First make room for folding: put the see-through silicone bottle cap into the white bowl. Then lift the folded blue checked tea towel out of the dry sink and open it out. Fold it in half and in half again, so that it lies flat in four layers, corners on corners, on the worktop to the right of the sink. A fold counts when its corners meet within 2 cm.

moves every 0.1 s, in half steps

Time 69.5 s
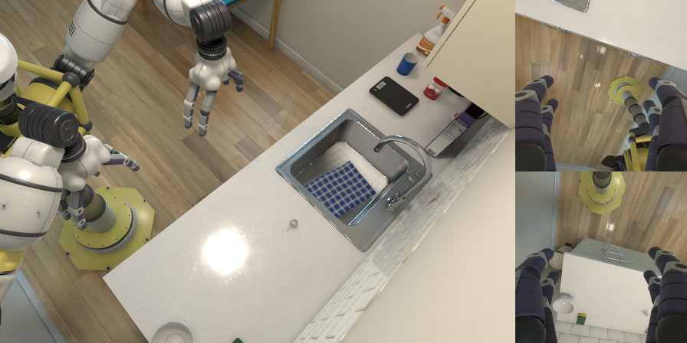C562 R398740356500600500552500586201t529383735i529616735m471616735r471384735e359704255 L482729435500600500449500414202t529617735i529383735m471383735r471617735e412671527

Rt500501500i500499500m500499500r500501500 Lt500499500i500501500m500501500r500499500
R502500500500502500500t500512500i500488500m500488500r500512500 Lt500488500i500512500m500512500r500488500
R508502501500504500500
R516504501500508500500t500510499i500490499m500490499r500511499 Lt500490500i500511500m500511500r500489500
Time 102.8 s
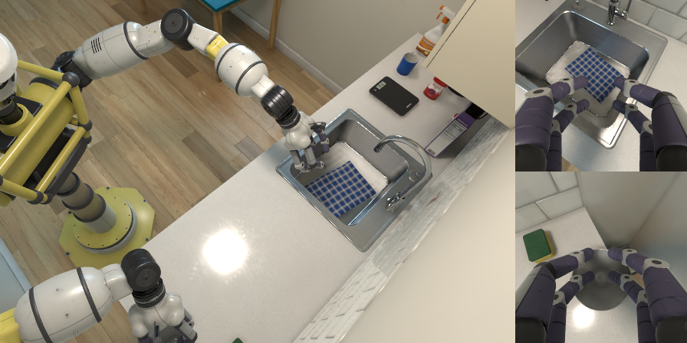C562 R457792243519579442405500469028t529473734i529527734m471531736r471469735e339705238 L585782416559579484473500404055t529540734i529460734m471460734r471540734e447714509

R498498500r500481503
R500492498m500511501r500491501
R500472498m500508501r500494501
R500452502m500502500r500500501 L500500500
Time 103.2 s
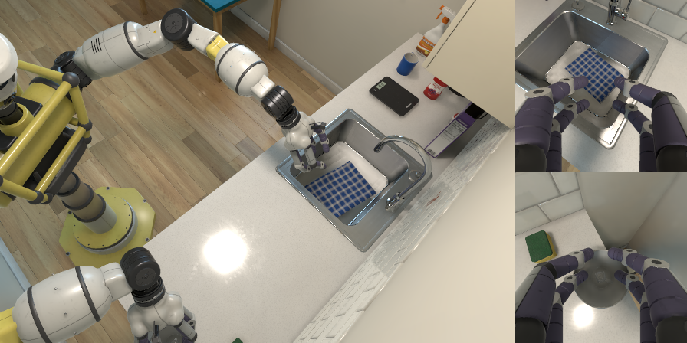C562 R457789243519579442405500469028t529473734i529527734m471546738r471454738e338704238 L585782416559579484473500404055t529540734i529460734m471460734r471540734e447714509

R500436510498498500500m500489498r500512498e488472512 L502504500
R500436520498494498500t500496500i500504500m500487497r500513497e489468516 L506508499
R503446540495488497500m500488497r500510497 L514520498
R505460560495482497500r500505498 L522528496
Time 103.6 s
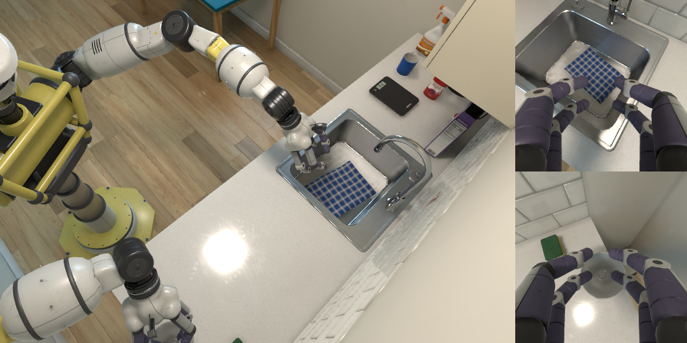C562 R457776248523578442406501465034t529470734i529530734m471534735r471467735e335698241 L586784416559579484473500404055t529540734i529460734m471460734r471540734e448716508

R507476582493478497500 L528540497
R507484598491472496500 L534548496
R507488606491470494500e504476522 L536550496
R507490606493468493500e502476522 L535550494
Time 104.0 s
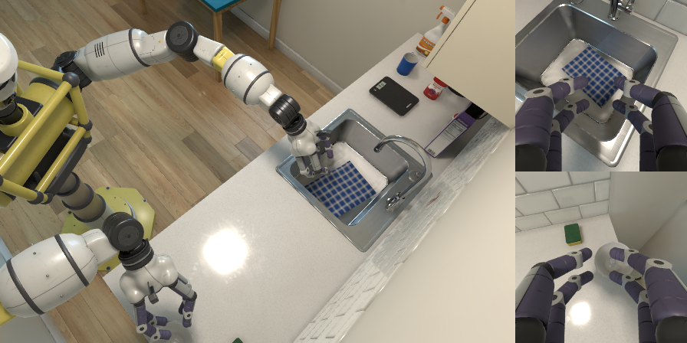C562 R459772267536573442415501448036t529469734i529531734m471531734r471469734e336694245 L593793415558580484473500404055t529540734i529460734m471460734r471540734e451724502

R507488606493468493500e504478522 L535548492500498500500
R506490603493468495500e507484519 L537548493
R508492600493470495500e509486519 L535548494
R508494602495468493500e509488519 L534548496
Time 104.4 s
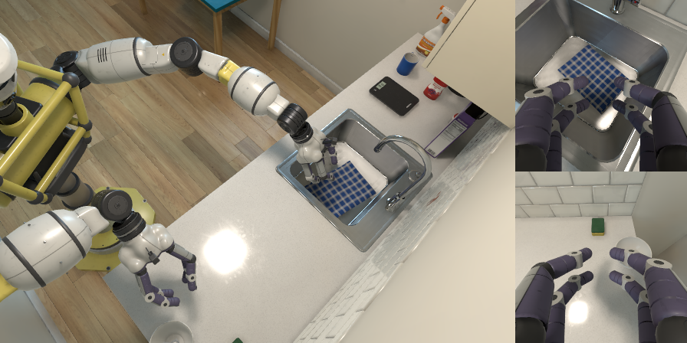C562 R462769289552567447429500430036t529469734i529531734m471531734r471469734e338689250 L600804414557581484474499403055t529540734i529460734m471460734r471540734e454734493

R507502598495468493500e508494513 L530550495
R508510588494468491500e509500506 L526548495502500498500
R507524582496468489500e508508499 L517552495
R508532578496466487500e509514492 L514552498500500500500
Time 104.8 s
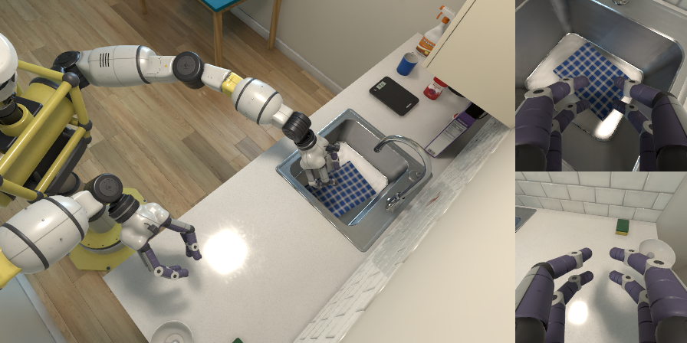C562 R464770309567560457446500416036t529469734i529531734m471531734r471469734e341688254 L605814413557581484474500404055t529540734i529460734m471460734r471540734e456743486

R509536572496466487500e512522486 L510552498500500500500
R508536570498466486500e514526485 L510552498
R507540572498466486500e518530485 L508554497502500500500
R506540570497466484500e520534486 L508552499502498502500
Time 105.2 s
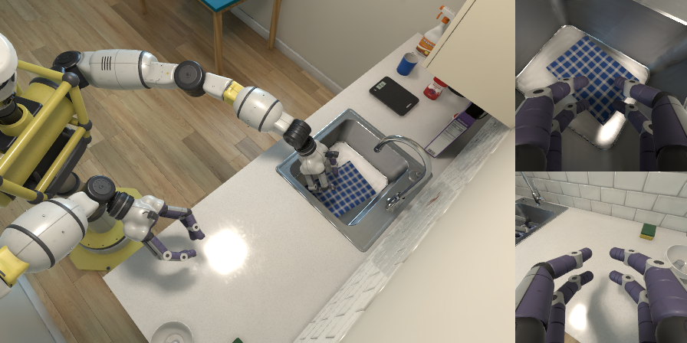C562 R466777325581551472467501406036t529469734i529531734m471531734r471469734e345692253 L607826413556581484473500404055t529540734i529460734m471460734r471540734e456751482

R507536562498470486500 L508546499
R505530552498474488500 L506540499500500500500
R505522540499480492500 L506528501500500500500
R505516526499486496500 L504520499
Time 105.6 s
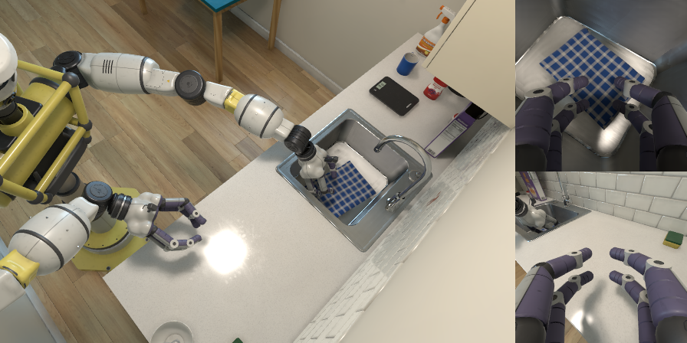C562 R468783338589543486484500401036t529469734i529531734m471531734r471469734e350698252 L608834413555582485474499404055t529540734i529460734m471460734r471540734e456758477

R504508509500492498500
R500502502
hold
hold
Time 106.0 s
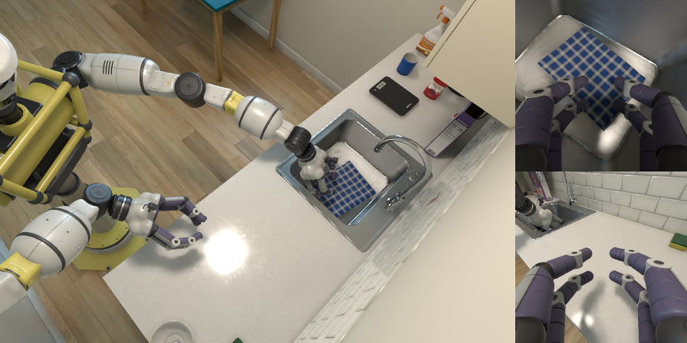C562 R468784339590542488487500401036t529469734i529531734m471531734r471469734e350699251 L608835412555582485474500403055t529540734i529460734m471460734r471540734e456759476

L500508500
L500514500
L500524500
L500530500
